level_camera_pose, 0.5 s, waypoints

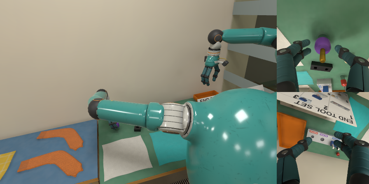R 361 400 838, -1 100 0, -82 -1 -57, 52, tips 0 -35 145, 12 35 147, -12 34 146. L -229 682 893, 19 98 1, -5 0 100, 58, tips 0 38 146, 12 -38 147, -12 -37 146. Base. Camera 1535, -5 46 89, 99 10 0
R590600459499600500418499443052t500500500i500500500m500500500 L443670473519598501495500600058t500500500i500500500m500500500 B500500500

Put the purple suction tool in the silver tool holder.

R590600459499600500418499443053m500499500 L443672473519598501495500600051t500495500i500504500m500504501 B500501500
